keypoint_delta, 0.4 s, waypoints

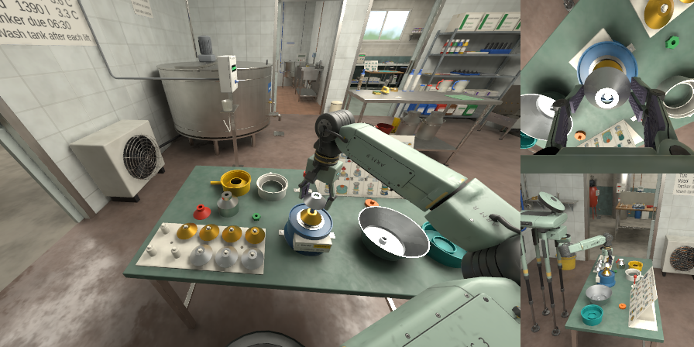R 181 398 414, 0 100 0, -72 0 69, 74. Base. Camera 587, 0 58 81, 100 0 0

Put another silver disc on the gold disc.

R499523501496500503504500496 B500500500
